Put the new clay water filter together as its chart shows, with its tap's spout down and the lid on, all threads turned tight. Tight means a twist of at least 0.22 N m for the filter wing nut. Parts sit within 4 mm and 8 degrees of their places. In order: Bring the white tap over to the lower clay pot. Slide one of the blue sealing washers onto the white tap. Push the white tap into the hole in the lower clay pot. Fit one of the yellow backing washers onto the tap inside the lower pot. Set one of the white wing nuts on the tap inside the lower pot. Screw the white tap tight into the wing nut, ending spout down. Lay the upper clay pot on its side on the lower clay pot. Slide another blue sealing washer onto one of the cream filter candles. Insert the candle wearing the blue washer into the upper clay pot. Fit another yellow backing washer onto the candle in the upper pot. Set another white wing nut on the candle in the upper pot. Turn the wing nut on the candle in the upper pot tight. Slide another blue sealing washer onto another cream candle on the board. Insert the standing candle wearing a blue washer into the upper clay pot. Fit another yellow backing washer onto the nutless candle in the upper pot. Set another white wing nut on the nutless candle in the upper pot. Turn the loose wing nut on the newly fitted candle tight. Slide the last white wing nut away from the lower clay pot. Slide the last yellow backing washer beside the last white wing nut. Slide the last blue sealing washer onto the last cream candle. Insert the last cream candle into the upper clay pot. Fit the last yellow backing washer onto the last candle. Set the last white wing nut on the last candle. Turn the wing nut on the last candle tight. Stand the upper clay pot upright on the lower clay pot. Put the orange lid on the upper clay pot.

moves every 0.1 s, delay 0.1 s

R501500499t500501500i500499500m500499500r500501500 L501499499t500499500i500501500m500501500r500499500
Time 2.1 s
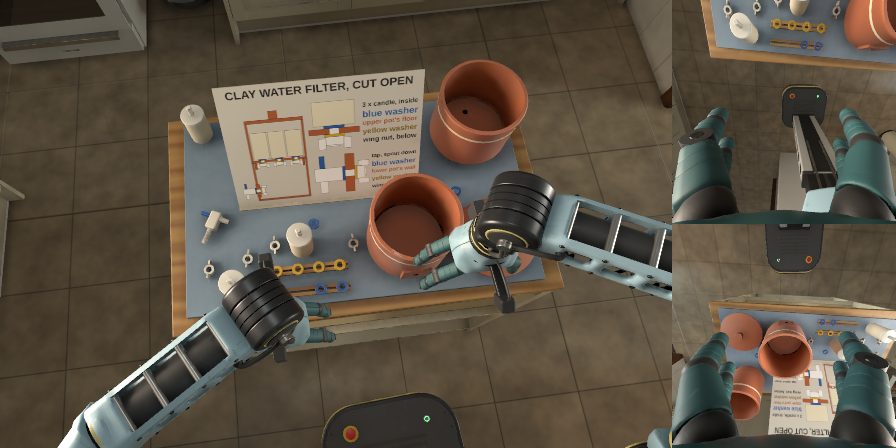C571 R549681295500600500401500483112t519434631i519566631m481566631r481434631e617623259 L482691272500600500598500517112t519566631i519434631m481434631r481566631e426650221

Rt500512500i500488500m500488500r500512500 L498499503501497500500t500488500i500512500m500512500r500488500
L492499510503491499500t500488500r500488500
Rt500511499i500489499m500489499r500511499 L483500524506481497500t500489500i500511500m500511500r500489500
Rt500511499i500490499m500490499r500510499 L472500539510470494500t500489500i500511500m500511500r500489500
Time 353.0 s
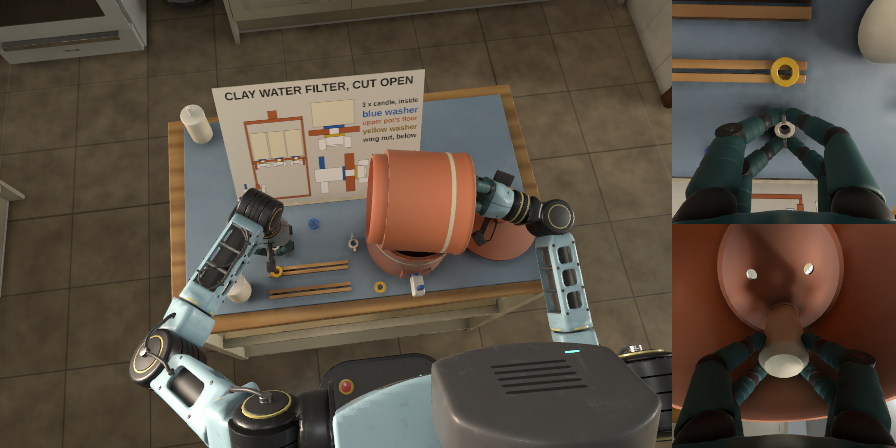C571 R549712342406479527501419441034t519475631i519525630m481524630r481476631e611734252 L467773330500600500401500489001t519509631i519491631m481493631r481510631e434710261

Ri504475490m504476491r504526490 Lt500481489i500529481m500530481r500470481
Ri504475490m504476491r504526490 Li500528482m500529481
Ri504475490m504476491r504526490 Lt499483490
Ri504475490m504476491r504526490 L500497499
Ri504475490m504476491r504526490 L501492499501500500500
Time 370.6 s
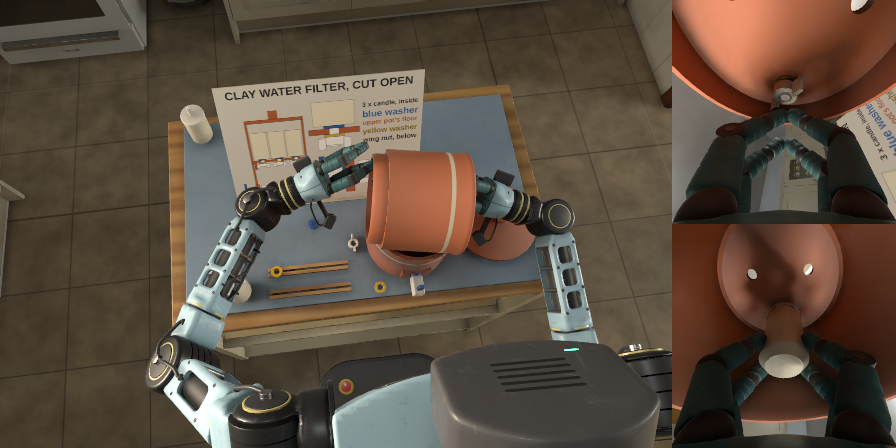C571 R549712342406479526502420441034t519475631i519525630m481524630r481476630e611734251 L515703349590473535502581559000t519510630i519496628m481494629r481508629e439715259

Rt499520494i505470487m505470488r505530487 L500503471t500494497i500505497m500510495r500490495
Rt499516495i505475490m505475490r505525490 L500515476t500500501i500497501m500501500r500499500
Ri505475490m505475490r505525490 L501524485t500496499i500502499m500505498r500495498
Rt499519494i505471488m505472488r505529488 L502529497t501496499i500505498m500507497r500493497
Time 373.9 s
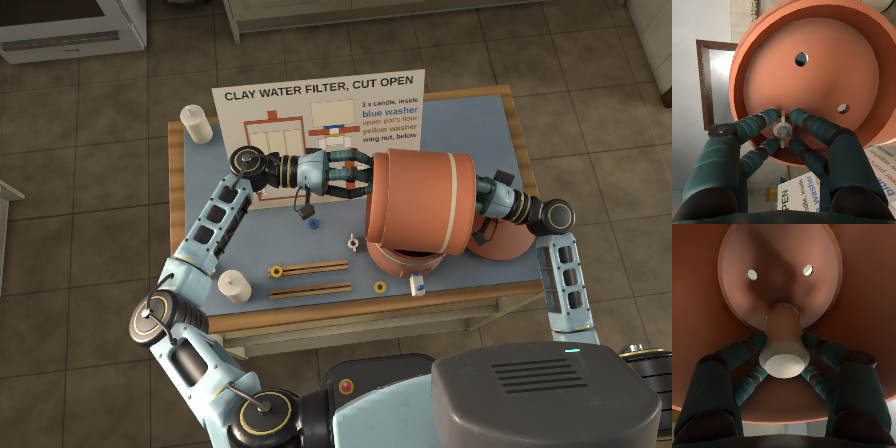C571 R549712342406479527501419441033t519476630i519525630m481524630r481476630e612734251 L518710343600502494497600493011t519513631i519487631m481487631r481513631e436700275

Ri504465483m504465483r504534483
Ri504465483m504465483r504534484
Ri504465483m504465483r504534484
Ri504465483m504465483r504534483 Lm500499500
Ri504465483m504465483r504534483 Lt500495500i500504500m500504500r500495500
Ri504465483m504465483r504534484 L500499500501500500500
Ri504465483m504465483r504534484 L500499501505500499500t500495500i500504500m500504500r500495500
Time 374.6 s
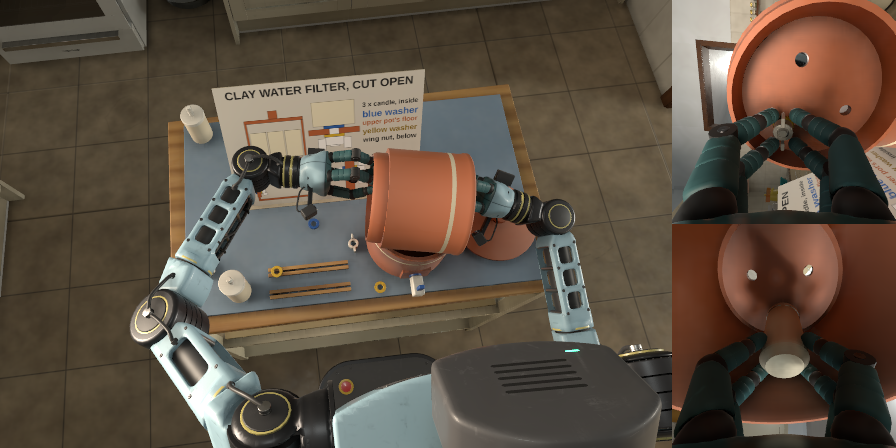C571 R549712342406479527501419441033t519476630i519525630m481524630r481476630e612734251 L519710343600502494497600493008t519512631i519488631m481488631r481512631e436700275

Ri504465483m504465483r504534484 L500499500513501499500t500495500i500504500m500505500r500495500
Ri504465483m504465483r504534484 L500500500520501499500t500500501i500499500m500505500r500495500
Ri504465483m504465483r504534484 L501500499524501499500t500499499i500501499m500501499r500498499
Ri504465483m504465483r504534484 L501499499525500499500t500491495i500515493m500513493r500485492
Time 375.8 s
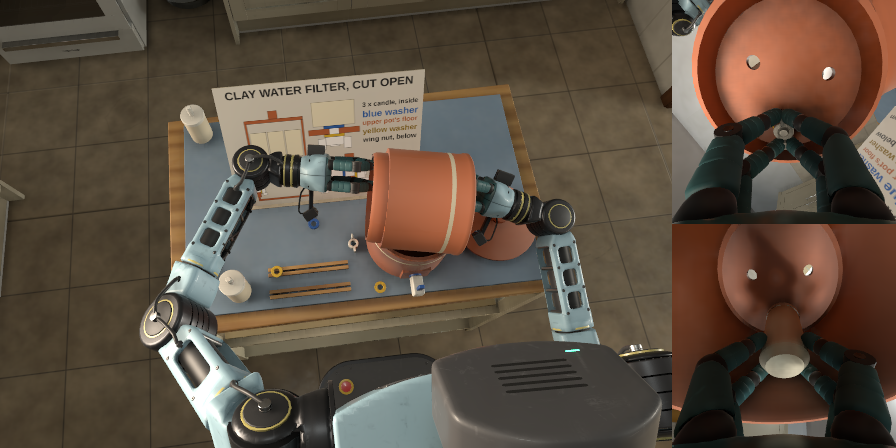C571 R549711342406479527501419441033t519476630i519525630m481525630r481476630e612734251 L519710344600502494502583556000t519504629i519491630m481495629r481508631e439704275

Ri504465483m504465483r504534484 L500498499526501499500
Ri504465483m504465483r504534484 L500498498526501499500
Ri504465483m504465483r504534484 L500498498526500498500
Ri504465483m504465483r504534484 L500498498526500498500
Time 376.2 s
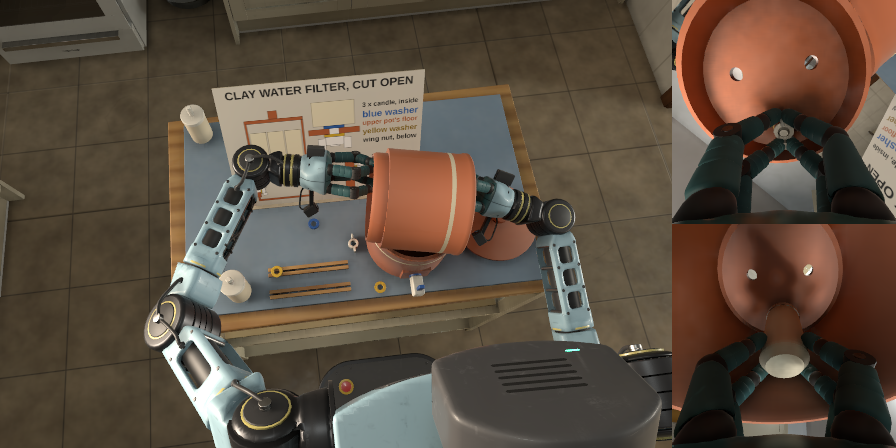C571 R549711342406479527501420441033t519476630i519525630m481525630r481476630e612734251 L519710344600502493504563577000t519504629i519491631m481495629r481509631e440705275

Ri504465483m504465483r504534484 L500498498526500498500
Ri504465483m504465483r504534484 L500498498523500499500
Ri504465483m504465483r505534484 L500498498519500499500
Ri504465483m504465483r505534484 L500498498514500499500
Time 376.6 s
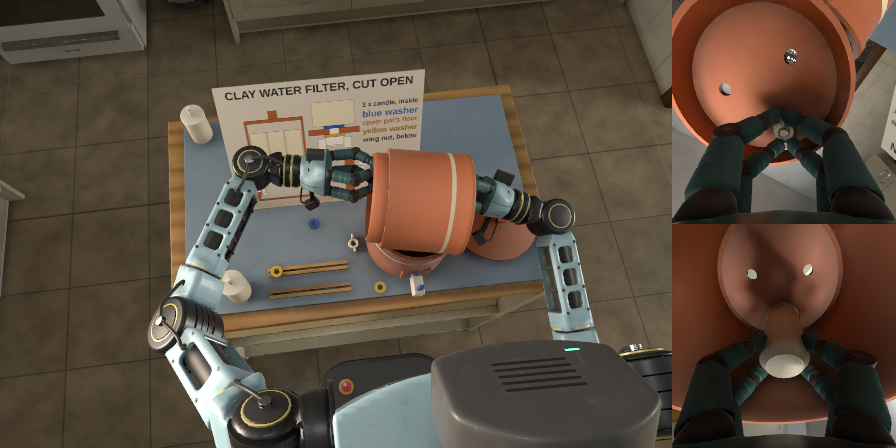C571 R549711342406479527501420441033t519476630i519525630m481525630r481477630e612734251 L519710344600502494505540591000t519504629i519491631m481495629r481509631e441707274

Ri504465483m504465483r505534484 L500498498511501499500t500481489m500528481
Ri504465483m504465483r505534484 L500498498510501499500
Ri504465483m504465483r505534484 L500498498510500499500
Rt499522492i504465483m504465483r505534484 L500498498510500499500
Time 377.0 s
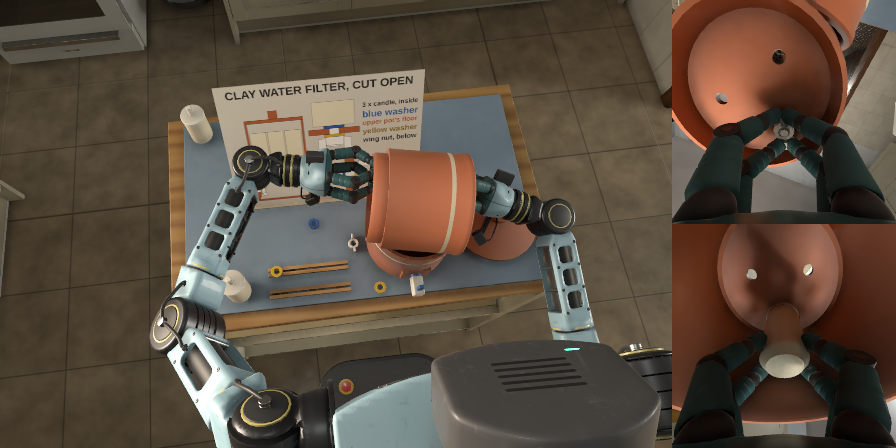C571 R549711342406479527501420441033t519476630i519525630m481525630r481477630e612734251 L519710344600502494506527596000t519504629i519491631m481496629r481509631e441707274

Ri504465483m504465483r505534484 L500498498509500500500
Ri504465483m504465483r505534484 L500498498509500500500
Ri504465483m504465483r505534484 L500498498510500500500
Ri504465483m504465483r505534484 L500498498510500499500i500534477m500526482r500464475
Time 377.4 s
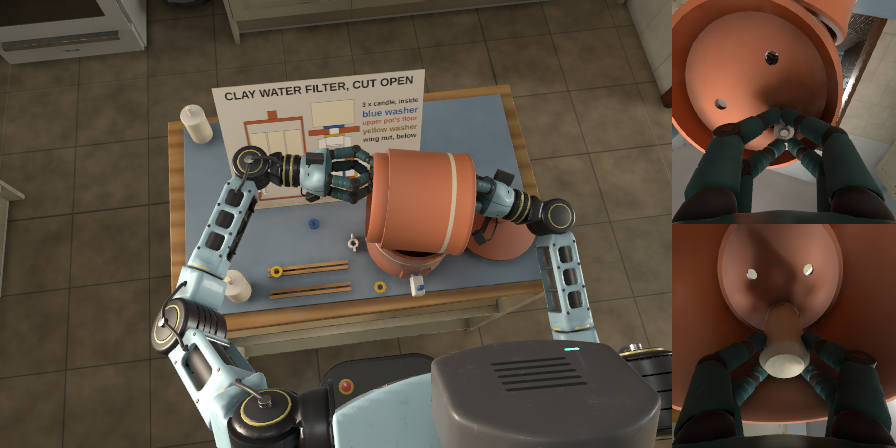C571 R549711342406479527501420440033t519476630i519525630m481525630r481477630e612734251 L519710344600502494506519598000t519504629i519490631m481496629r481510631e442708274

R500499498500500500500i504465483m504464483r505534484 L500499498500500500500
Ri504465483m504464483r505534484
Ri504465483m504464483r505534484
Ri504465483m504465483r505534484
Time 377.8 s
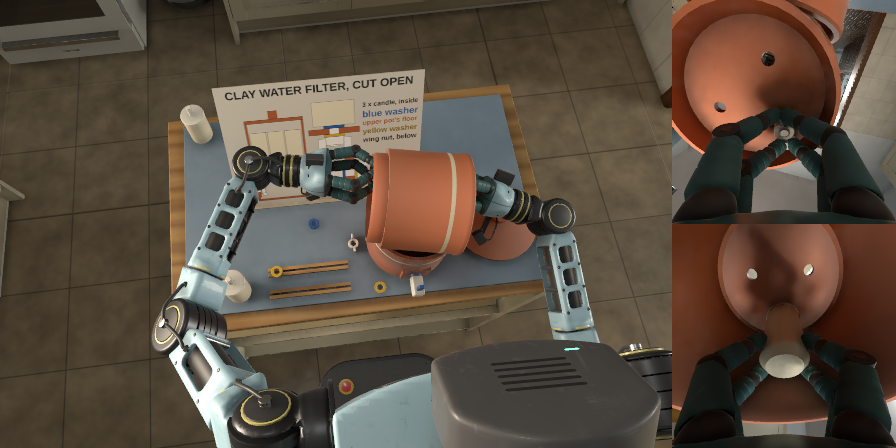C571 R549711342406480527500420440033t519476630i519525630m481525630r481477630e612734252 L519710344600502494506516599000t519503629i519490631m481496629r481510632e442708273

Ri504465483m504465483r505534484 Lt500483489i500535476
Rt499520493i502468485m502467485r502531486 Lt500484490i500533479m500524484r500466478
Rt499509497i502484495m502484495r502515495 Lt500493496i500516493m500511494r500483492
Rt500499500i500501500m500501500r500499500 Lt500501500i500499500m500499500r500501500
Rt500498500i500503500m500503500r500498500 Lt500502500i500497500m500497500r500503500
Rt500496500i500504500m500504500r500496500 Lt500504500i500496500m500496500r500504500
Rt500489500i500511500m500510500r500489500 Lt500514500i500487499m500485500r500512499
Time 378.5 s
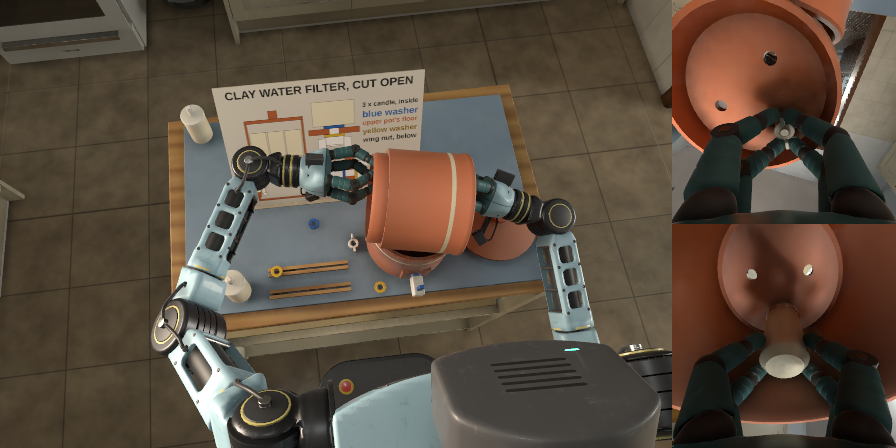C571 R549711342406480527500420440039t519473630i519528630m481528631r481474630e612734252 L519710344600502494506517598003t519506630i519487631m481494629r481513632e442708273

Rt500488500i500511500m500511500r500488500 Lt500517501i500489500m500481501r500513499
Rt500493501i500507501m500507501 Lt500512501i500494500m500486501r500513499
Ri500502501r500496501 Lt500504501m500494501r500512500
Rr500500501 Lm500499501r500511501
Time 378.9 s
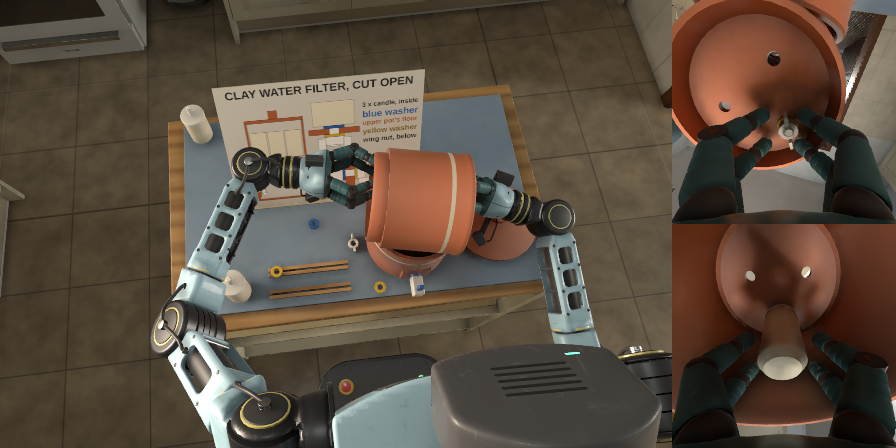C571 R549711341406479527501420440059t519462631i519537631m481537631r481463630e612734252 L519710343600502494506516598028t519522631i519478631m481478630r481520630e442708273

R501500500t500501500 Lr500510501
R504500499r500501500 L497499501
R510500499 L492499500r500508502
R523501497 L482501501500497499500
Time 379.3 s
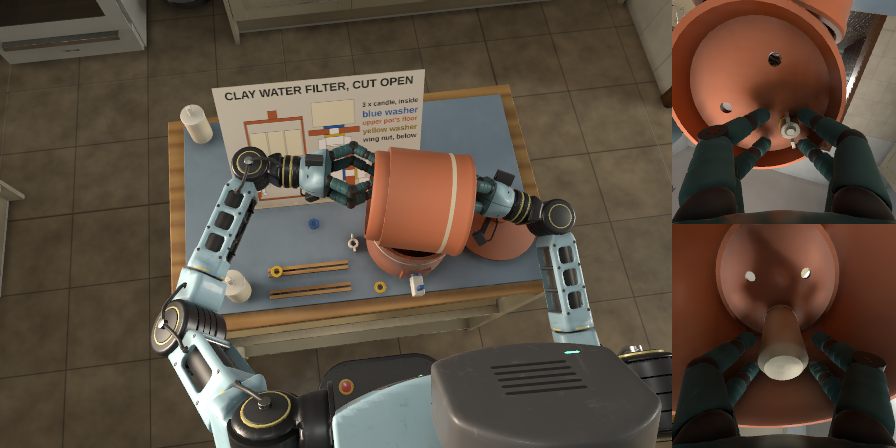C571 R549711341406479527501420440058t519463631i519537631m481537632r481463631e612734252 L518710343600502494506517598028t519522631i519478631m481478631r481524630e442708273

R537503495 L473504501501493497500r500506502
R551506492499501496500 L470512500501484492500r500504501
R561510491498503492500 L472520498502474488500r500495500
R564513491496505481500 L477528497501464485500r500493500
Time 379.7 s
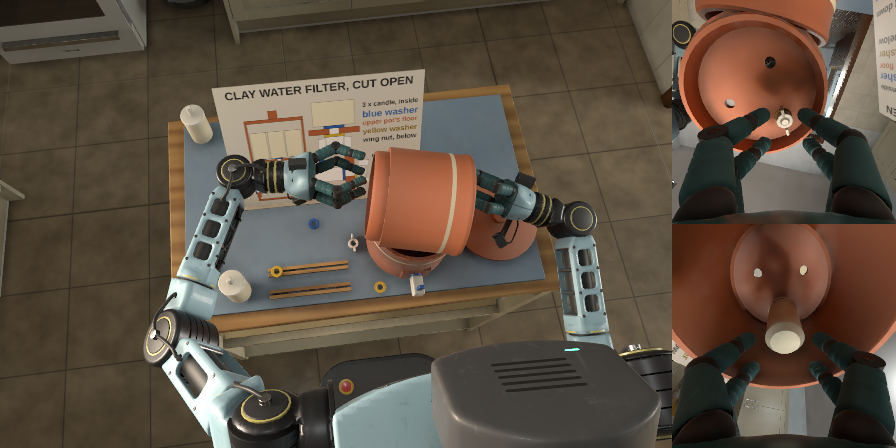C571 R561713340406481528499419441058t519463631i519537631m481537632r481463631e616733249 L510712345600497504497516599028t519522631i519478631m481478631r481530632e439709269

R564518494493508471500 L482533497499458484500
R561521497491511461500 L485536497495454486500r500496500
R559523500489513455500 L487537497490453489500
R556523501489512453500 L487537498483453494500
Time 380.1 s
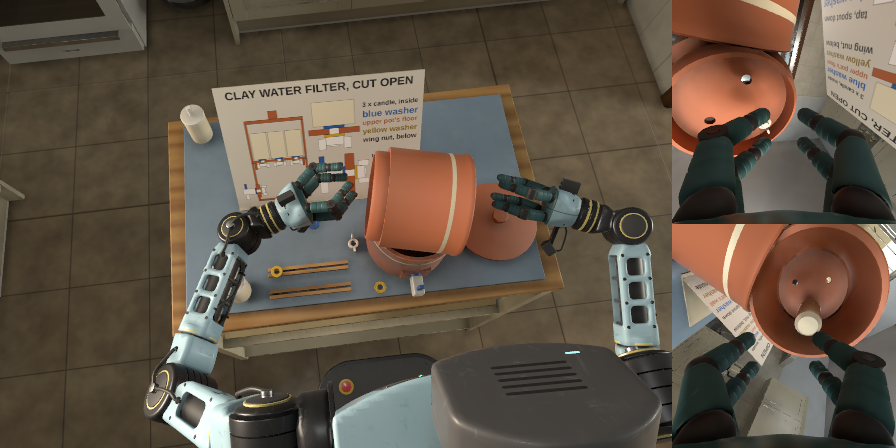C571 R581719339408514536468420449058t519463631i519537631m481537632r481463631e630727244 L504722345587482546457521588028t519521631i519478631m481478631r481523632e438718249

R552522502489512454500 L487536498478454497500
R543518502490510461500 L487535498472457502500
R531513501493507471500 L487534499468461505500
R519507500496504482500 L487532500464466508500
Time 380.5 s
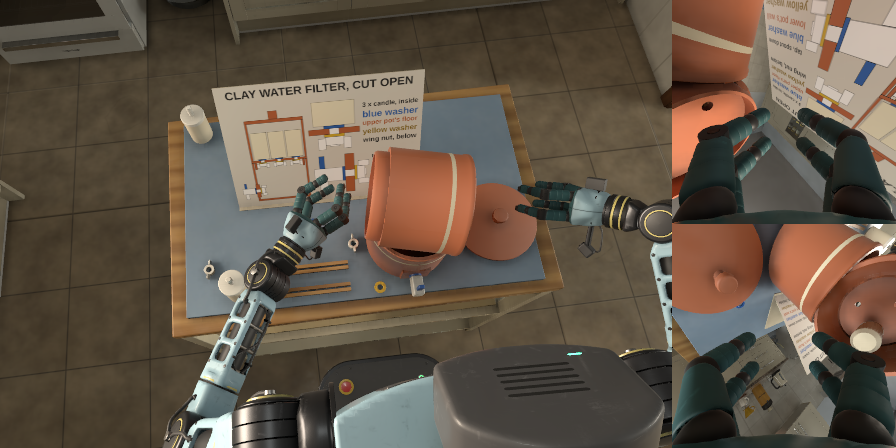C571 R598728339430558542428440464058t519463631i519537631m481537632r481463631e647715243 L500734346554497584423539550028t519521631i519478631m481478631r481522632e444723230

R509503500498502491500 L487532500461470511500e470479532
R503501500499501496500 L486533500458476514500e474480548
L486534499455481516500
L486534500453488518500
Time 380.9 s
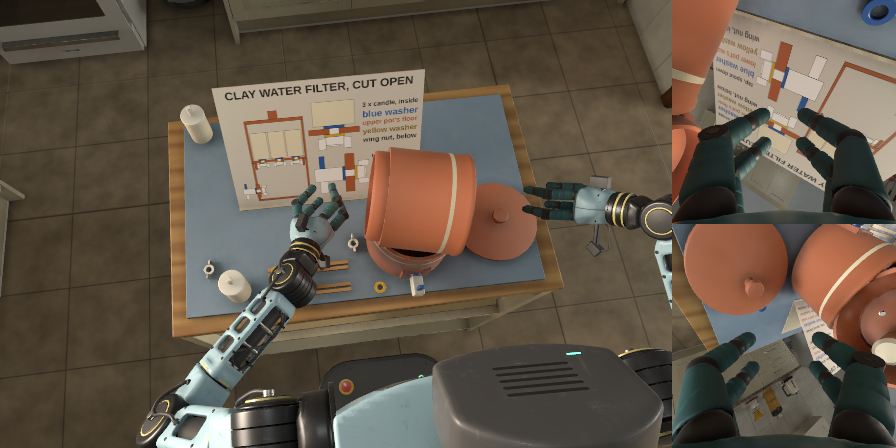C571 R601729340439567542421448468058t519463631i519537631m481537632r481463631e651711244 L495745347522539589409541505028t519521631i519478631m481478631r481522632e437718236

L487533500451493519500
L489531501452498518500
L490528502454501517500
L492522502462503513500
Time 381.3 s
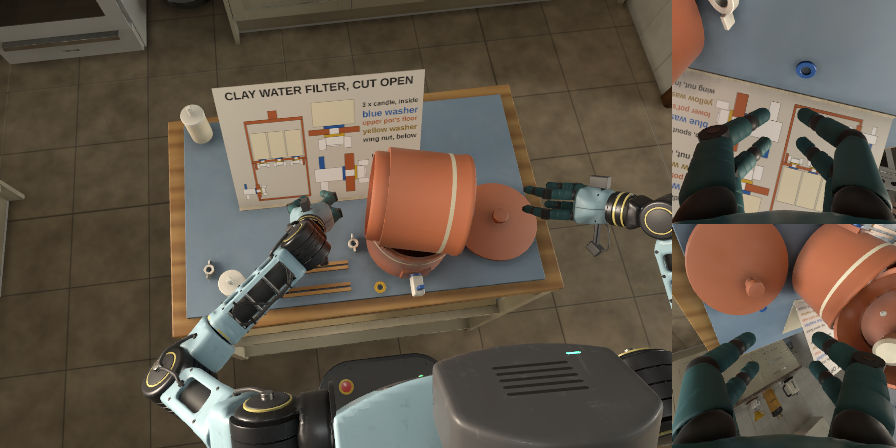C571 R601729340439567542421448468058t519463631i519537631m481537632r481463631e651711244 L490757347503581559403517481028t519521631i519478631m481478631r481522632e437716254

L495515502472503509500
L497508501483502505500
L498503500492501503500
hold
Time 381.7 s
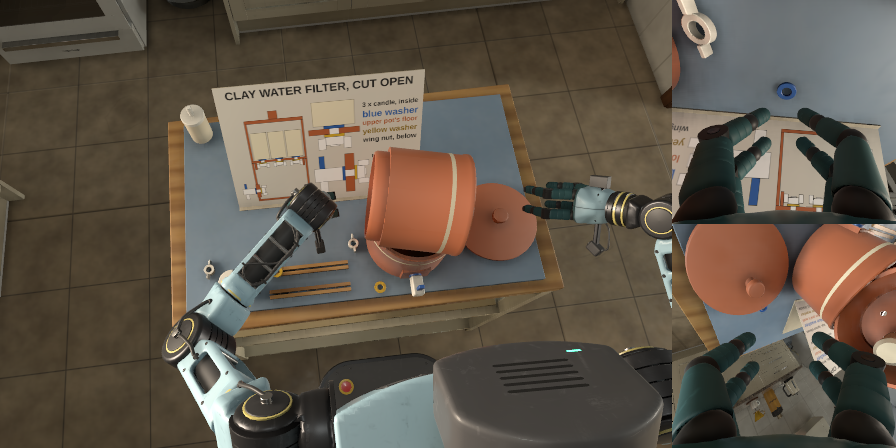C571 R602729340439567542421448468058t519463631i519537631m481537632r481463631e651711244 L488763347495594532402501482028t519521631i519478631m481478631r481522632e444715268

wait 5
R499499498 L499500499
hold
hold
R499500499
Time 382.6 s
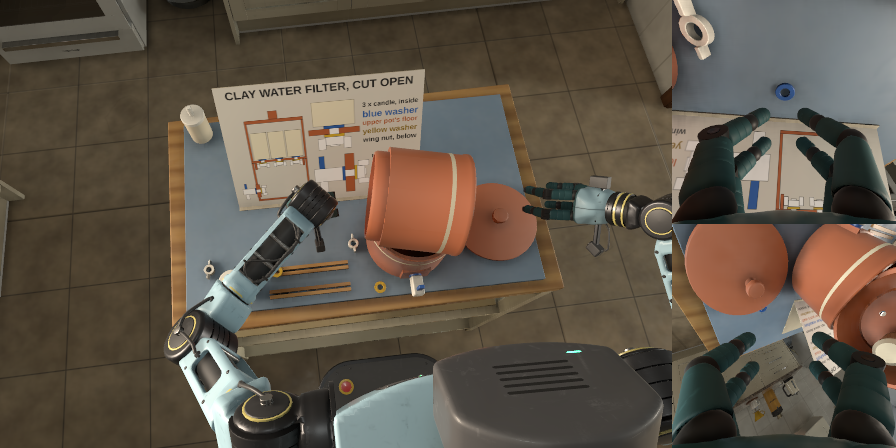C571 R601729340439567542421448468058t519463631i519537631m481537632r481463631e651711244 L488763347494595531402500482028t519521631i519478631m481478631r481522632e445714269

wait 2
R499499499 L499504499
L499510499
L499518499
L500522499499500500500
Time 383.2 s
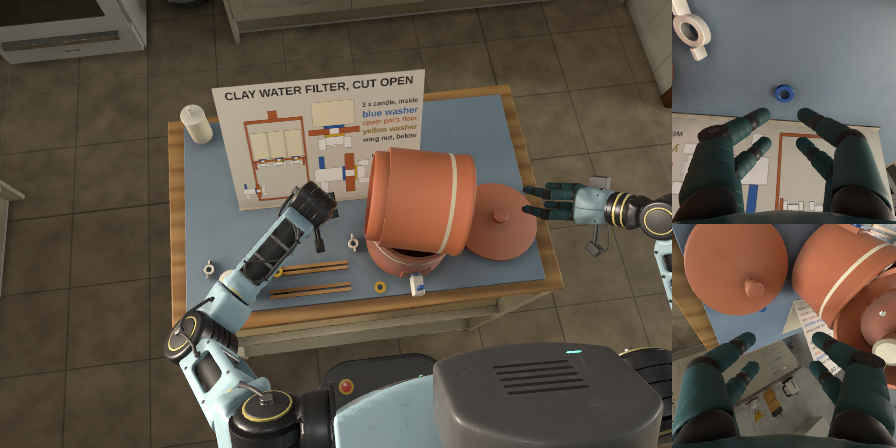C571 R601729340439567542421448468058t519463631i519537631m481537632r481463631e651711244 L488765348494595531402500482028t519521631i519478631m481478631r481522632e445715269

L499522498
L500518499
L499511499
hold
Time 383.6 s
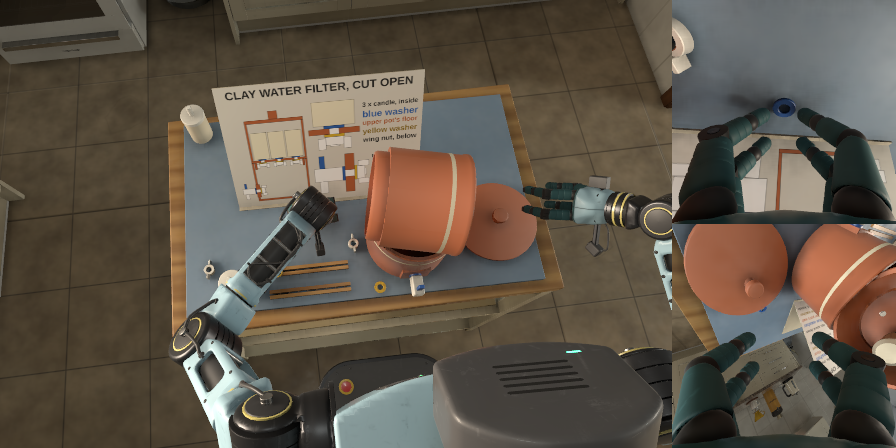C571 R601729340439567542421448468058t519463631i519537631m481537632r481463631e651711244 L488772347494595530402500482028t519521631i519478631m481478631r481522632e447716268

hold
Lt500501500
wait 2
Lt500496500i500505500m500505500r500494499
L498501498
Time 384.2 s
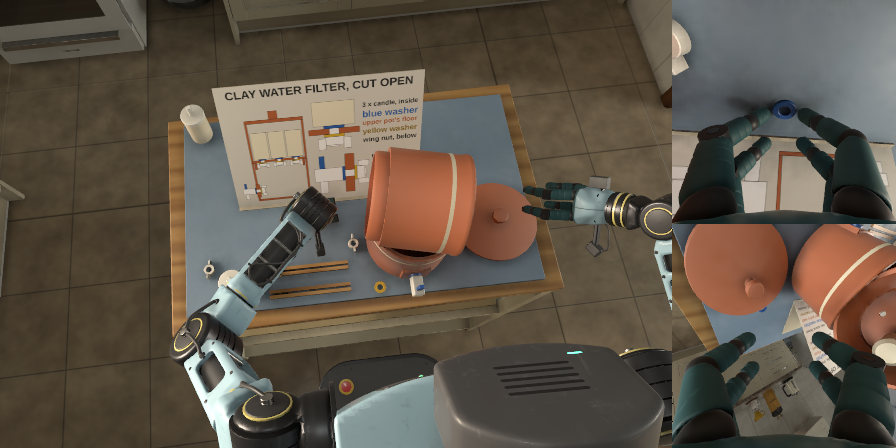C571 R601729340439567542421448468058t519463631i519537631m481537632r481463631e651711244 L488772348494595530402500482028t519522631i519478631m481478631r481522632e447716268

Lt500495500m500505500r500494500
Lt500495500i500505500m500505500r500495500
Lt500495500i500505500m500505500r500495500
Lt500495500i500505500m500505500r500495500
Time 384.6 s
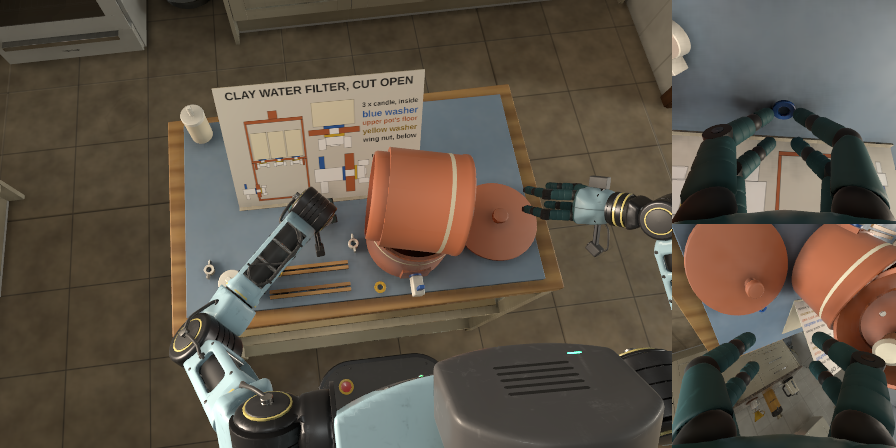C571 R601729340439567542421448468058t519463631i519537631m481537632r481463631e651711244 L488772347494595530402500482018t519516631i519482631m481484631r481515631e447716268

Lt500495500i500505500m500505500r500495500
Lt500501500i500501500m500505500r500495500
Lm500505500r500495500
Lm500505500r500495500
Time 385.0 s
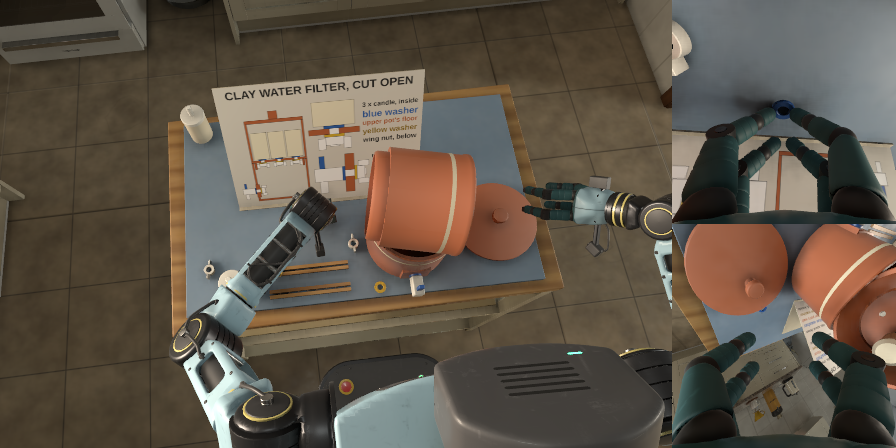C571 R601729340439567542421448468058t519463631i519537631m481537632r481463631e651711244 L488772347494595530402500482014t519514631i519484631m481490631r481509631e447716268

Lm500505500r500496500
Lt500495498i500508497m500506497r500494497
Lt500494498i500509497m500507496r500493496
Lt500494498i500510497m500507496r500493496
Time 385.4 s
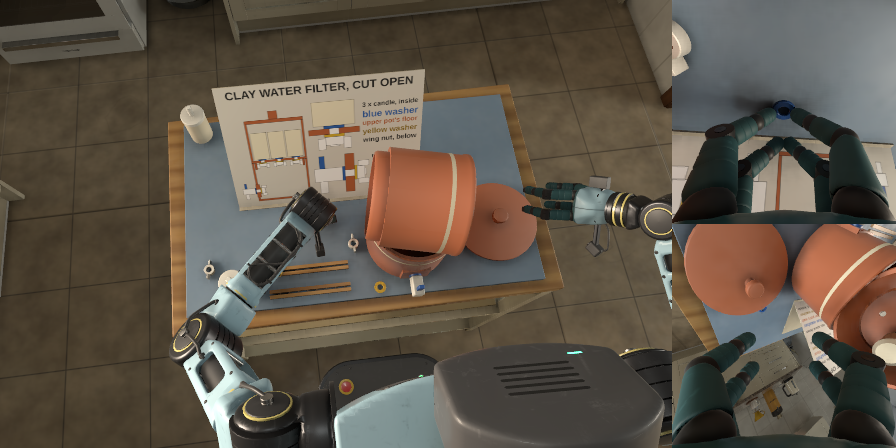C571 R601729340439567542421448468058t519463631i519537631m481537632r481463631e651711244 L488772347494595530402500482011t519513630i519486630m481493631r481506631e447716268

Lt500495499i500508498m500508496r500492496
Li500509497m500510495r500491495
Lt500494498i500510496m500511495r500489495
Lt500493497i500511495m500512494r500488494
Li500513495m500513494r500487494
L499500499t500492497i500514494m500514493r500486493
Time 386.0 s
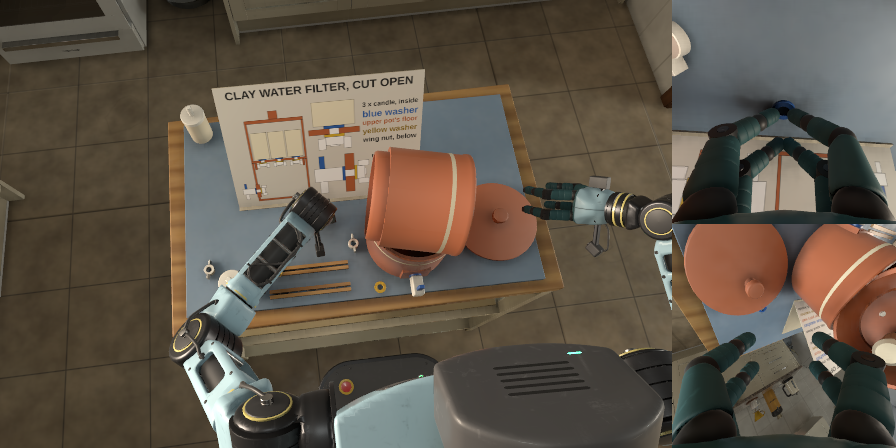C571 R601729340439567542421448468058t519463631i519537631m481537632r481463631e651711244 L488772347494595530402500482007t519511630i519488630m481494630r481505630e447716268

L499498498t500491496i500515493m500515492r500485492
L499495498t500490496i500516493m500516491r500484491
L499492499t500492497i500514494m500514493r500486493
L499489499t500496498i500508497m500508496r500492496
